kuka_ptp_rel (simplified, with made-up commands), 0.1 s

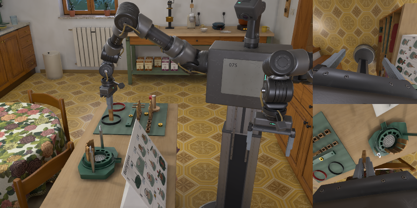R joints -35 142 -74 115 26 19 19, 189 -666 265, 0 0 -100, 100 5 0, 8. L joints 117 12 -105 90 -81 27 167, 538 107 380, 0 0 -100, 0 -100 0, 110. Torso joints 844. Base. Camera 1434 46 932, -85 -31 -42, -33 94 -2

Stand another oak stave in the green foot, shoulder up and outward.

R: PTP_REL {A1 -0.27, A2 0.56, A3 2.27, A4 -2.63, A5 -1.07, A6 2.56, A7 -2.02}
R: GRIP(0.0)
